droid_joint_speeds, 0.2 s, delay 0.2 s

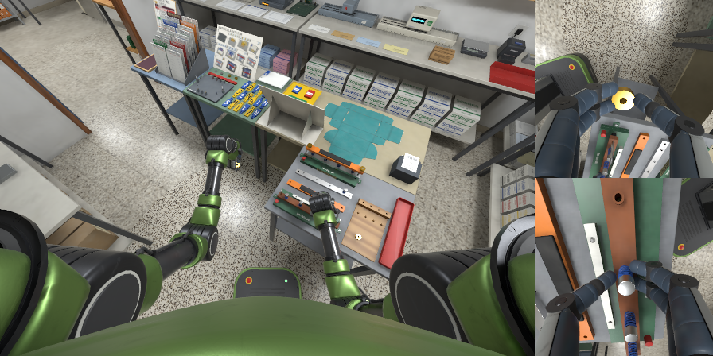R joints -5 -14 102 -26 -58 -137, 430 -233 72, -1 0 -100, -86 51 1, 16, tips 0 -18 145, 12 15 147, -12 16 147. L joints -5 16 88 12 -65 162, 627 154 183, 0 0 -100, 93 -36 0, 18, tips 0 20 145, 12 -15 147, -12 -17 146. Torso joints 832. Base. Camera 100 0 962, 50 0 -87, 1 -100 0

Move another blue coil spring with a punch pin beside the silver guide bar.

[0.00, 0.00, 0.00, 0.00, 0.00, 0.00, 1.00, 0.000, -0.010, 0.006, 0.000, 0.008, 0.001, 0.000, -0.019, 0.001, 0.00, 0.00, 0.00, 0.00, 0.00, 0.00, 0.98, 0.000, 0.000, 0.000, 0.000, 0.000, 0.000, 0.000, 0.000, 0.000, 0.000, 0.000, 0.000, 0.00]
